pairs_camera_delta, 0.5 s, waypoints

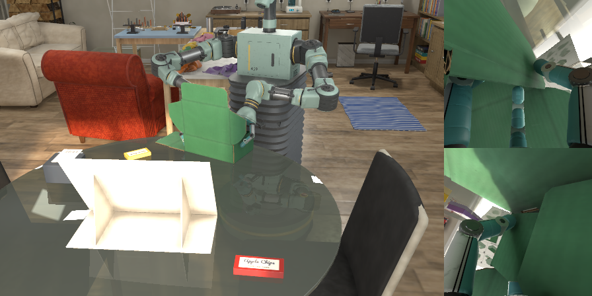R -142 -14 1822, -24 92 -31, 93 12 -36, 0, tips 0 -11 145, 4 3 145, -6 1 146. L 56 -24 1722, -38 91 -16, 83 26 -49, 39, tips 0 31 146, 20 -14 145, -23 -13 146. Base. Camera 762, -2 -91 -41

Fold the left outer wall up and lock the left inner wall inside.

R: position x=+2 y=+8 z=+5 rotation rx=-0.2 ry=-0.2 rz=-0.3 grip=+3 thumb thumb_x=+0 thumb_y=+12 thumb_z=-6 index index_x=-15 index_y=-10 index_z=-12 middle middle_x=+19 middle_y=-8 middle_z=-13 | L: position x=+5 y=+14 z=+1 rotation rx=-3.0 ry=+2.4 rz=-0.3 grip=-39 thumb thumb_x=+0 thumb_y=-28 thumb_z=-12 index index_x=-30 index_y=+19 index_z=-19 middle middle_x=+32 middle_y=+18 middle_z=-19 | base forward=+0 left=+0 turn_left=+0.0
